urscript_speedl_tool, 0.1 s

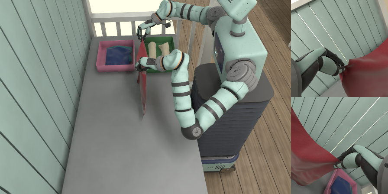R -33 740 1027, -23 96 -17, -96 -26 -13, 0, tips 12 33 106, 17 44 106, 2 43 107. L -31 710 765, -34 88 32, 91 39 -10, 0, tips 13 -34 103, 17 -45 104, 4 -44 104. Base. Camera 1067, -1 76 65, 100 2 0

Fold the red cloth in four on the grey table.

speedl(in_tool([-0.003, 0.016, -0.017, -0.34, -0.47, 0.23]), a=5) # right
rq_move(255) # right
set_thumb([0.000, 0.000, 0.000]) # right
set_index([0.000, 0.000, 0.000]) # right
set_middle([0.000, 0.000, 0.000]) # right
speedl(in_tool([-0.035, 0.041, 0.067, 0.06, -0.08, -0.30]), a=5) # left
rq_move(255) # left
set_thumb([0.000, 0.000, 0.000]) # left
set_index([0.000, 0.000, 0.000]) # left
set_middle([0.000, 0.000, 0.000]) # left
set_base([0.000, 0.000, 0.00])
